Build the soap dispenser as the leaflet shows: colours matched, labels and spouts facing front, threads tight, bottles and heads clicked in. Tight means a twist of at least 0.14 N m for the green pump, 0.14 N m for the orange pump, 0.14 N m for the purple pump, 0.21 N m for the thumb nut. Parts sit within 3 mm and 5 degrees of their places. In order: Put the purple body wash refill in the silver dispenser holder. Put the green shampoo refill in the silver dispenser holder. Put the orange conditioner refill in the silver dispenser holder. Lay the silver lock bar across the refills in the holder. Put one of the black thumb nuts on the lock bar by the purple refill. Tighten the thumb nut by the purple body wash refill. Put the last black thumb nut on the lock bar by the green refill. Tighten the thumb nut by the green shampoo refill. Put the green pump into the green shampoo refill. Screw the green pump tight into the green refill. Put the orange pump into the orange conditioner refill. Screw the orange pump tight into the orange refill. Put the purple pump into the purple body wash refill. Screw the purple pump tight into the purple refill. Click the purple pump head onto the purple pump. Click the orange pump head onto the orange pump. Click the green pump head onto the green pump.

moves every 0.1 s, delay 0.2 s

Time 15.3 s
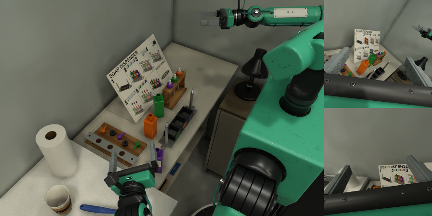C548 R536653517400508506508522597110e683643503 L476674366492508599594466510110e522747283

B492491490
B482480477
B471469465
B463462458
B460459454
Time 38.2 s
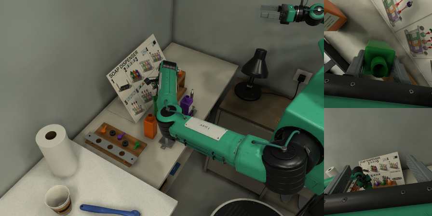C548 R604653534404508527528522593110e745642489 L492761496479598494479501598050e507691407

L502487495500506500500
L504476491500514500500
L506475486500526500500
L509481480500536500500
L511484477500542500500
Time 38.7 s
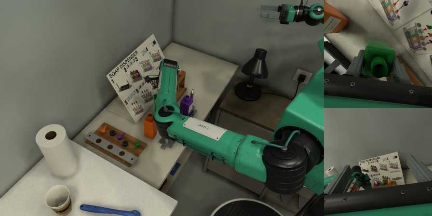C548 R604653534404508527528522593110e745642489 L493755495479598497492501600050e501688401

L512485477500543499500
L512486478500543499500
L513486477499544500500
L513485477499544500500
L513485477500544500500
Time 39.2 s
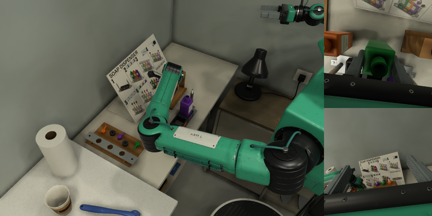C548 R604653534404508527528522593110e745642489 L499748484483598513563500578050e490684384

L513485476500543499500
L513486475500543500500e489489475
L513486476500543500500e491489478
L513489475499544500500e493492481
L513497476499543500500e495497483
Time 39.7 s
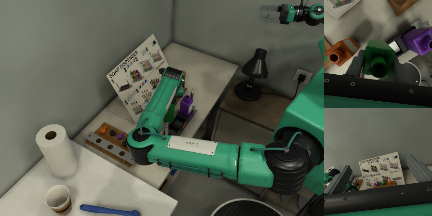C548 R604653534404508527528522593110e745642489 L506741472497598520599501510050e483679370

L511506477500539500500
L507515484500526499500
L504520491500513499500
L501514497
hold
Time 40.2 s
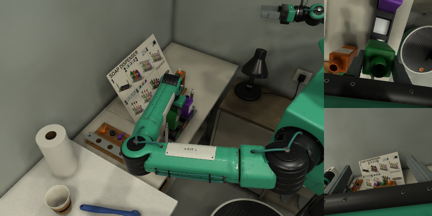C548 R604653534404508527528522593110e745642489 L511744463510598517587500450050e482681363

L500499498
hold
hold
hold
L500499499
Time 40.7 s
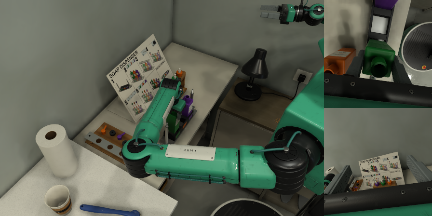C548 R604653534404508527528522593110e745642489 L511747462511598517586500449050e482682363

hold
hold
hold
L500499499
L500502499
L500504499
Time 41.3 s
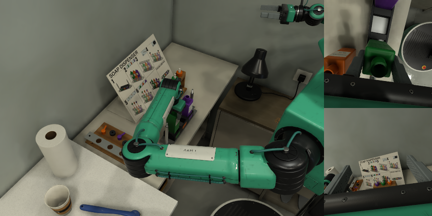C548 R604653534404508527528522593110e745642489 L511747463511598517586500449050e482682363

L500504499
L500503499
L500504498
L500504498
L500504499
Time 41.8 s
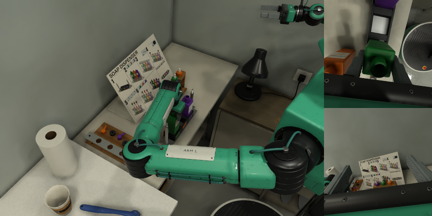C548 R604653534404508527528522593110e745642489 L511750463511598517586500449050e482683363

L500504499
L500504499
L500504498
L501504498
L501504498
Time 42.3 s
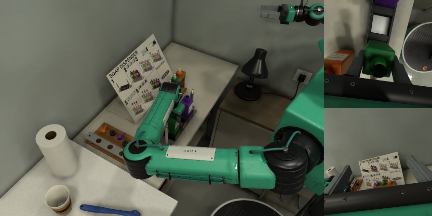C548 R604653534404508527528522593110e745642489 L511753463511598517586500449050e483685363

L500504499
L500504499
L500504498
L500504498
L500504498
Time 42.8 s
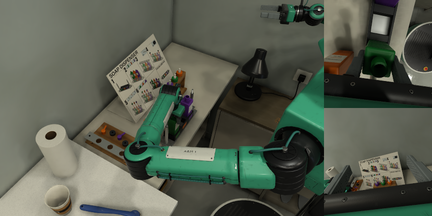C548 R604653534404508527528522593110e745642489 L511757463511598517586500449050e483686364

L500504499
L500504499
L500504498
L500505498
L500508499
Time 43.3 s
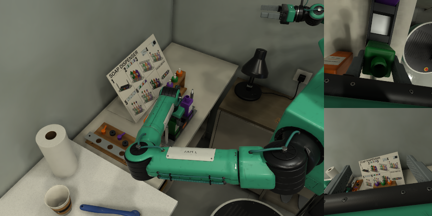C548 R604653534404508527528522593110e745642489 L511759463511598517586500449050e484687364

L500510499
L500511499
hold
L499499500
L500499499
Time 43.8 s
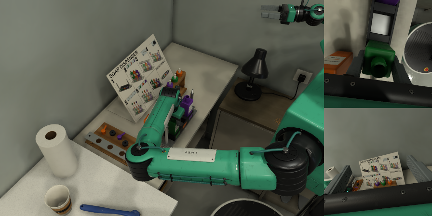C548 R604653534404507527528522594110e745642489 L511759463511598517586500449050e484688364

hold
hold
hold
hold
L500498499
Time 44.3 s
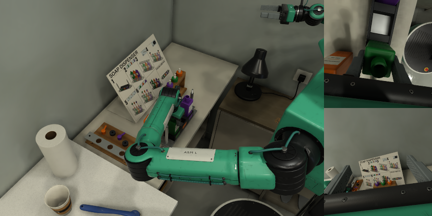C548 R604653534404508527528522593110e745642489 L511759463511598517586500449050e484688364

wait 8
L500499498500500500510
L500499498500500500507
hold
hold
hold
hold
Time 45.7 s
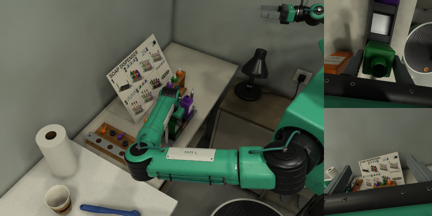C548 R604653534404508527528522593110e745642489 L511759463511598517586500449057e484688363

L501485499
L500470499501499500503
L496455499502491500500
L491450498502481499504
L486460499504470498500
L482478499505463499505
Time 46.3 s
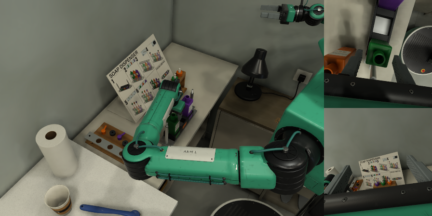C548 R604653534404508527528522593110e745642489 L509743463508597521592500461064e481681361

L481492499506461499500
L480498499506461500504
L480503498506462501500e500504495
L481505497505463502504
L481507497505463502500
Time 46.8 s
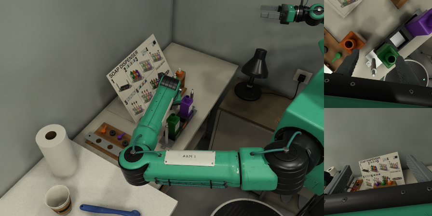C548 R604653534404508527528522593110e745642489 L499738463491595530596501527073e481681356

L481509497504464503504
L481510496504465503500
L483509496503467503500
L487506496503474503500
L491504497502482503500
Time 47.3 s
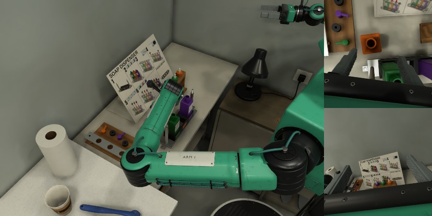C548 R604653534404508527528522593110e745642489 L489743461468592523561501580081e482686358

L496502497501491502500
hold
hold
hold
L496511501e501501503
L493524503
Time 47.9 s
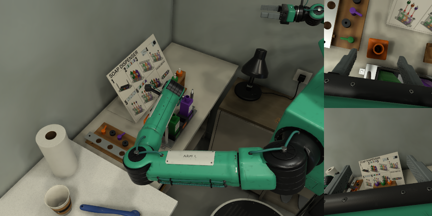C548 R604653534404508527528522593110e745642489 L487744461462591519546501589081e483688360

L491531503500500499500
L491531503
L493525503
L495518501
L497508500
